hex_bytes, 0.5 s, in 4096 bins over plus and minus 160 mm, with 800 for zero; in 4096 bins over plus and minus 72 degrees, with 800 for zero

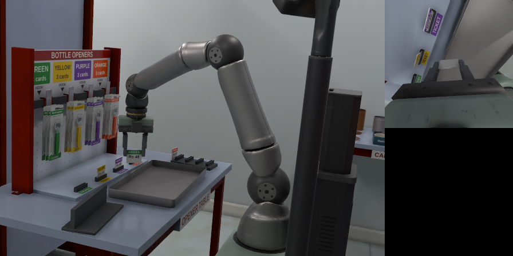R -164 394 1506, 0 100 1, 98 0 20, 49. Base. Camera 1279, 1 19 98, 100 -7 0

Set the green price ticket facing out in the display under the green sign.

32A2C38478077FB2C8A55800800800
